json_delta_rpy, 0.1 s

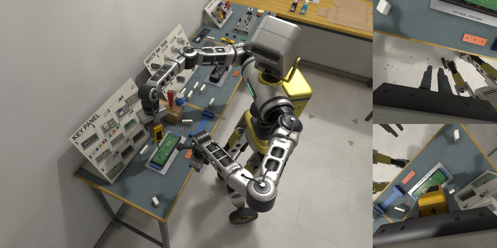R 520 40 1054, -8 18 -98, 91 42 0, 42. L 359 200 972, 0 0 -100, -59 -81 0, 15. Base. Camera 519 721 1960, -12 -61 -78, -99 16 2

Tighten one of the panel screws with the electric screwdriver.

{"right": {"grip": 0.29}}
